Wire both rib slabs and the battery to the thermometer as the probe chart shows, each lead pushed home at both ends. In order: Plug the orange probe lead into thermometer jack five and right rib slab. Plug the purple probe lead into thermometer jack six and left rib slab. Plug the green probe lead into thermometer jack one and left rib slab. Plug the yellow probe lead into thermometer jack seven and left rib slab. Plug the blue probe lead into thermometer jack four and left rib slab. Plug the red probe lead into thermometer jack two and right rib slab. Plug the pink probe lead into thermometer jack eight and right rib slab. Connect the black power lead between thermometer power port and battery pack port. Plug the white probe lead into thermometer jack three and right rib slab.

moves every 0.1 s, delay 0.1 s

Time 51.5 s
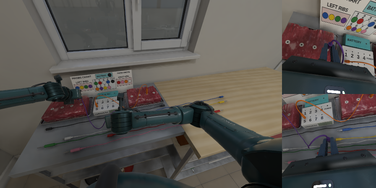C538 R471599338477571567595500533011e556575318 L403597372483571568597500524011e382530271 E486539

hold
hold
L500503500
L500506500
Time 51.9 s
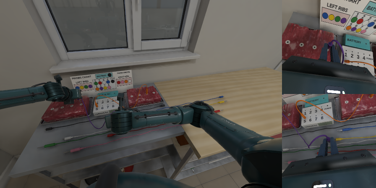C538 R471599338477571567595500533011e556575318 L403597371483571568597500524011e382530271 E486539

L500507500
L500506500
L500505500
L500504500
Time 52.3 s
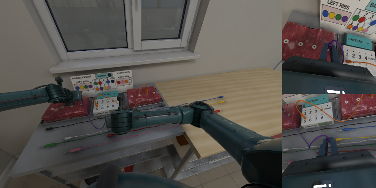C538 R471599338477571567595500533011e556575318 L403600371483571568597500524011e382532272 E486539

L500502500
L500501500
hold
hold
L500506500
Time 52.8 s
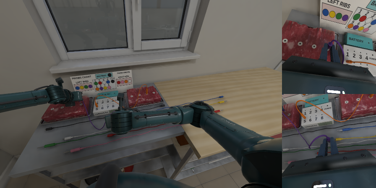C538 R471599338477571567595500533011e556575318 L403601371483571568597500524011e382532272 E486539

L500512500e502505503
L500515500e503505504
L500515500
L500516500
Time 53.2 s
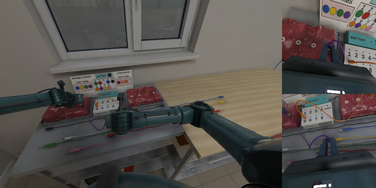C538 R471599338477571567595500533011e556574319 L403604372482570569597501524011e383534273 E486539

L500518500
L500514501
hold
L500508500499500499500
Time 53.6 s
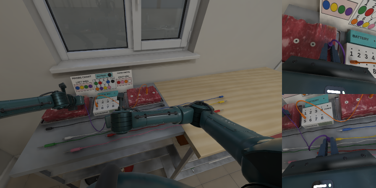C538 R471599338477571567595500533011e556574319 L403608372482570569597500524011e383536274 E486539

hold
L500507500
L500504501
L500500501
L500499501
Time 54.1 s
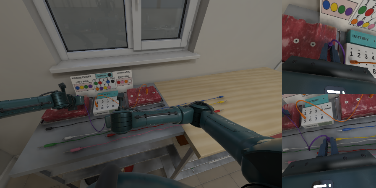C538 R471599338477571567595500533011e556574318 L403607371483571569597500524011e383536273 E486539

hold
hold
hold
L500499500500500500515
L500499500500500500508
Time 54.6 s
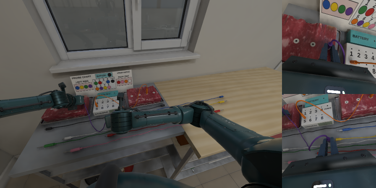C538 R471599338477571567595500533011e556574318 L403607371483571568597500524012e383535273 E486539

hold
hold
hold
hold
L501496496
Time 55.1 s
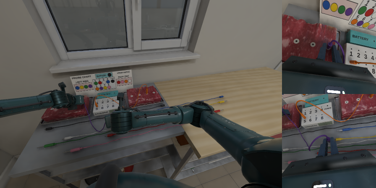C538 R471599338477571567595500533011e556574318 L403607371483571568597500524019e383535273 E486539

L502490490
L504480483
L505474477e489483484
L503473473497502502500
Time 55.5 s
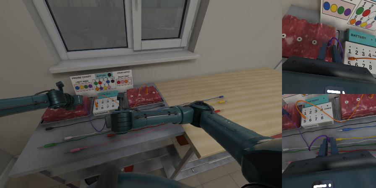C538 R471599338477571567595500533011e556574318 L404601366483571569597500524019e379531268 E486539

R498500500 L499476471493506504500
R485500502500497500500 L493484472488510507500
R469500505500494500500 L488493474484513509500
R455500508500492500500 L484500476480515511500e496492490
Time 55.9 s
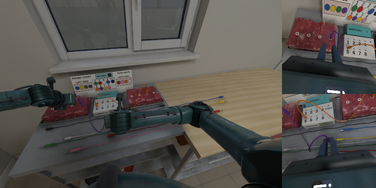C538 R467599338475571566594500535011e551574319 L403592354484577561599510513019e375523260 E486539

R448500513500490500500 L481504476479517512500
R452500523500491500500 L480505476479517512500
R460501534500493501500e474487502 L480504476479517513500
R471502544 L481503476478518513500e501498501
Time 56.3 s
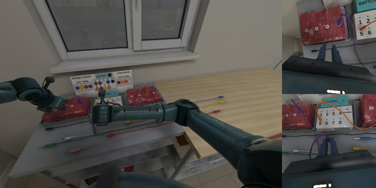C538 R446600346468571562589500546011e537570319 L395594343481590540595527483019e375521258 E486539

R481504549 L480503476478518513500e500503501
R488506543 L479504475479517512500
R492507535 L478504475479517512500
R495507523 L477503474479517513500e500503502
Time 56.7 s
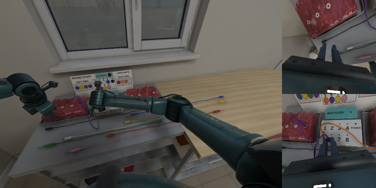C538 R438601365466571561588500548011e531566319 L386595332471594516580533449019e375521258 E486539

R497506513 L475504474479517513500e498506499
R499503506 L474505472479517512500e497507497
L474504472479517512500e497507497
L475504473479517513500e497505496
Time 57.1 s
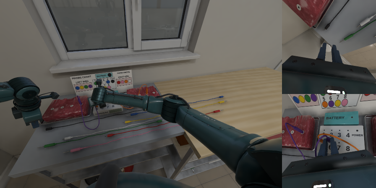C538 R437604370466571561588500548011e529566318 L375597321455589496557525422019e374524257 E486539

L474504474480517513500e496509495
L476504476481516511500e496510495
L479503479483514510500e497504495
L485502485488510508500
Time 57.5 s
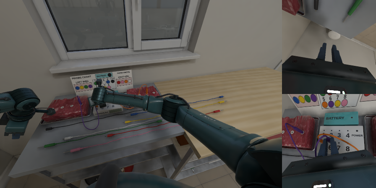C538 R437604370466571562588500548011e529566318 L364599310438577485533508406019e372527255 E486539

L491501490492506505500
L496500496
L499500499499501501500
L500500500
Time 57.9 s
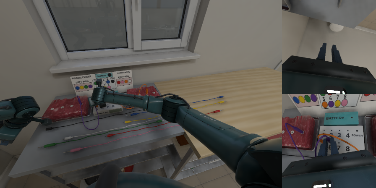C538 R437604370466571562588500548011e529566318 L361599306432571482525500403019e372527254 E486539

hold
hold
R500504500
R500507501
R500508501
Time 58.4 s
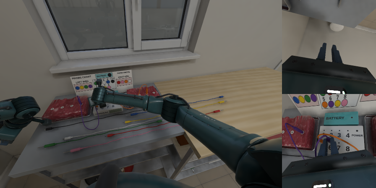C538 R437605370466571562588500548011e529567318 L361599306431570483524500403019e372527254 E486539

R500507500
R500507500
R500506500
hold
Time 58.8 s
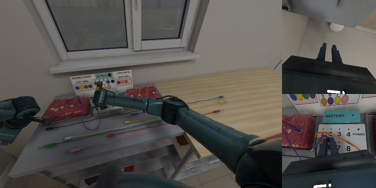C538 R437608371466571561588500548011e529568317 L361599306431570483524500403019e372527254 E486539

hold
hold
hold
R500509500
R500515500
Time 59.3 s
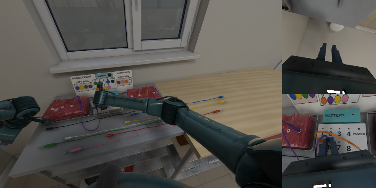C538 R437608371466571562588500548011e529569317 L361599306431570483524500403019e372527255 E486539

R500513500
hold
hold
hold
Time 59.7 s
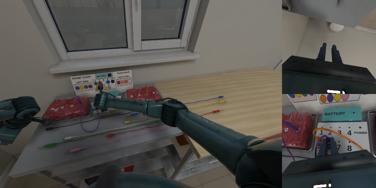C538 R437610371465570562588500548011e529570317 L361599306431570483524500403019e372527255 E486539

hold
R500503501
R500500501
R500499500
hold
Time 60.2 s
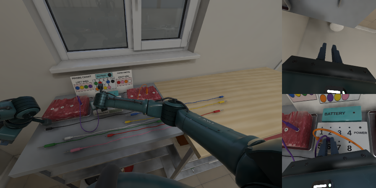C538 R437610370466571562588500548011e529570317 L361599306431570483524500403019e372527254 E486539

hold
R500499500500500500515
R500499500500500500508
hold
hold
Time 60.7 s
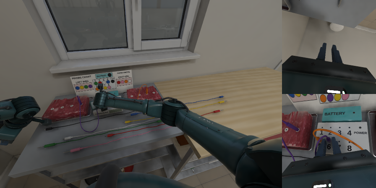C538 R437610371466571562588500548019e529569317 L361599306431570483524500403019e372527254 E486539

hold
hold
R502495496
R505488491 L502500501
R509479485e514493508 L513498504
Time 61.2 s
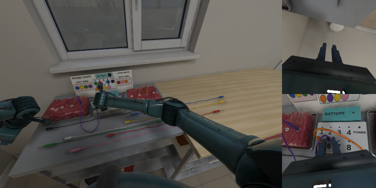C538 R438607369466571562587500548019e530569317 L361599306431570483524500403019e372527255 E486539

R514473480499499499500 L527496507
R520472478498497495500 L542494511
R525475480496494490500 L552493513e519495531
R531484484493490484500 L557492515e525495536
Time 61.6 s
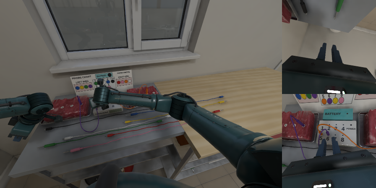C538 R446596360468575558585495553019e539564322 L378597311431571483524500403019e378525265 E486539

R537492489491487480500 L559491515e528497536
R541498492490486477500 L560492515e533498537
R542501494489485475500 L558492515e539490536
R542501494488484474500 L554493515e540489532
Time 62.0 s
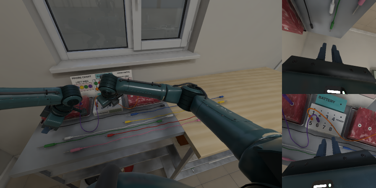C538 R463594355485590542568479570019e545557325 L404593317431571483524500403019e392523280 E486539

R543500495488484474500 L549493513e541487527
R544500495489484475500 L536496509e531491518
R545499495489484474500e507481504 L523497506
R546498495489485474500e506470505 L510499503
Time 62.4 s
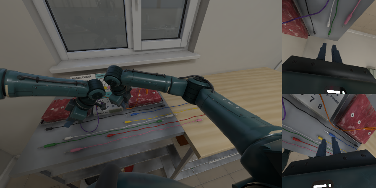C538 R482594353513596526539471587019e549550327 L420591321431571483524500403019e405520289 E486539

R549497495489485474500e510464504
R554497496489485475500e513464503 L500500500
R557496496488485475500e513464500 Le500499500
R560496496488485474500e512463498
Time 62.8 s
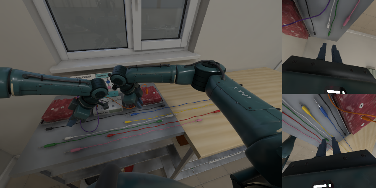C538 R505593351543588518508477597019e554534328 L421591322432571483524500403019e406520289 E486539

R559495496489485475500e510463496
R554495497490486477500e505466495
R548495497491487479500e504473495
R535496498493491484500e504487497
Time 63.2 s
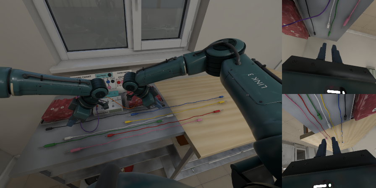C538 R528591349568572518481494598019e558520326 L421591322432571483524500403019e406520289 E486539

R523498499495494490500e504497499
R511499500498497495500e503497499
R503499500e500500500
Re499500500
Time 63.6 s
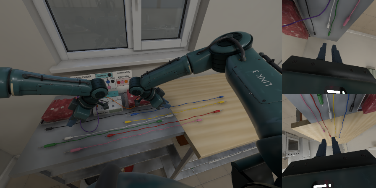C538 R534590349573566519475500597019e559519326 L421591322432571483524500403019e406520289 E486539

hold
hold
hold
B500504500
B500512500
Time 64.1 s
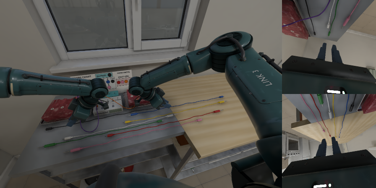C538 R534590349573566519476500597019e558519326 L421591322432571483524500403019e406519289 E486539

B500520500
B499527500
B499530500
B499530500
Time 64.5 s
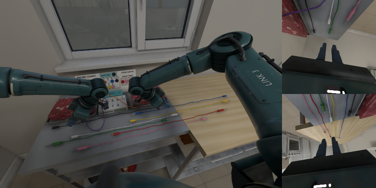C538 R534590349573566519476500597019e559519326 L421591322432571483524500403019e406519289 E486539

B500528500
B500523500
B500516500
B500508500
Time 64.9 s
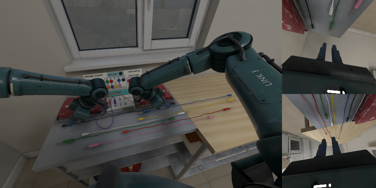C538 R535590349573565519476500597019e559519326 L421591322432571483524500403019e406520289 E486539

hold
hold
hold
hold
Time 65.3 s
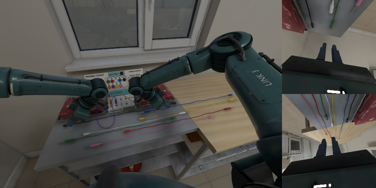C538 R534590349573566519476500597019e559519326 L421591322432571483524500403019e406520289 E486539

R500500500
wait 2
R500514500 L500515500
R499529499 L499530499
R499536499 L499537499
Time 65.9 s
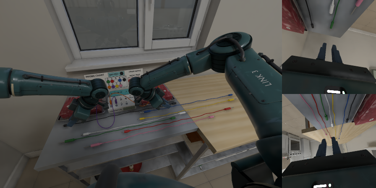C538 R534595349573566519476500597019e557523327 L421595322432571483524500403019e406523291 E486539

R499534500 L499536500
R499534499 L499535499
R499531500 L499532499e505517504
R500520500 L500521499
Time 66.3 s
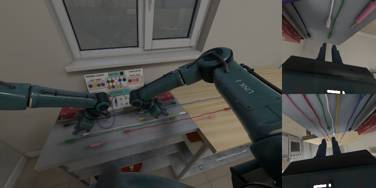C538 R534610349573566518476500597019e554532328 L421611321432571482525500403019e409533293 E486539

hold
L500500500
hold
R500500500
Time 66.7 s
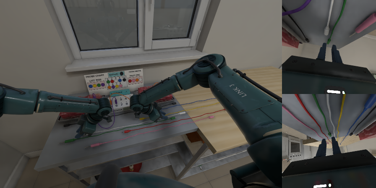C538 R534613349573566519476500597019e554533328 L421614321432571483524500403019e409534293 E486539

hold
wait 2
R507502502 L493502498
R515505505 L485505496
R522508507e514498499 L478508494
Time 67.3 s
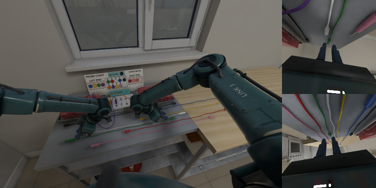C538 R536614350573566519476500597019e556534328 L419615321432571483524500403019e407534292 E486539

R524509507 L476509493
R521510505 L480510494e489502494
R517511504500500500495 L485511496500500500495e493502496
R510511503 L491511498e498503499
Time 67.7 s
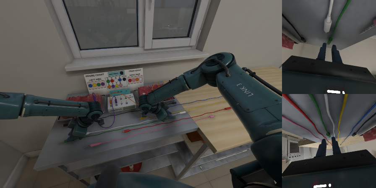C538 R545618352573566519476500597018e561534328 L409619318431571483524500403018e402535289 E486539

R504510501e505512500 L496510499e500504500
R501507500e505513500 L499507500e500505501
R501506499e503511500 L500506500
R500504500e502506500 L500504500e499504500
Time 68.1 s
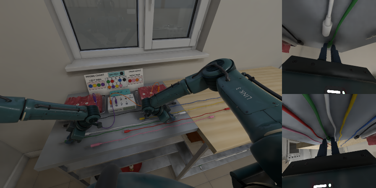C538 R547621353573566519476500597014e563538327 L408623318432571482524500403014e401537289 E486539

R500502500 L500504500e501500501
hold
hold
hold
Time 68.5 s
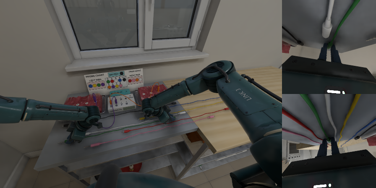C538 R547622353573565519476499597014e563538328 L408623318431570483524500403014e402537290 E486539

L500502500
R500501500499500500486 L500501500500501499486
hold
hold
hold
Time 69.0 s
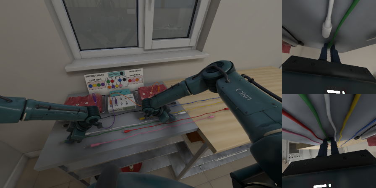C538 R547622353573565519476500597011e563538328 L408622318431571483524500403011e402536289 E486539

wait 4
R500500499 L501500499
R499495499 L501495499
R497489499 L503488500
R494481499502500501500 L505480502502499500500
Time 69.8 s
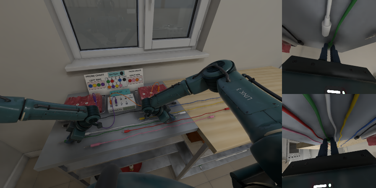C538 R547619352573566518476500597011e563537327 L408620318432571483523500403011e401535289 E486539

R491476498504500501500 L507475503504499501500
R486476498508501503500 L506475505510500502500
R481479498514501506500 L506479507516500502500
R478485499520501508500 L504484508522499502500
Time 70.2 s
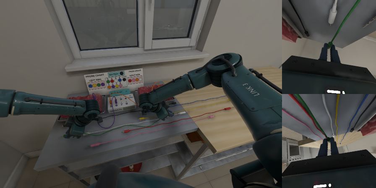C538 R541610352570567526477486596011e564531327 L411610320430571494524515404011e400528287 E486539

R477489499524501511500 L502488509527498502500
R475492498525502513500 L500490510530497500500e492490493
R474493497525503515500 L501490510530497498500
R473493497523504517500 L502490509529496496500
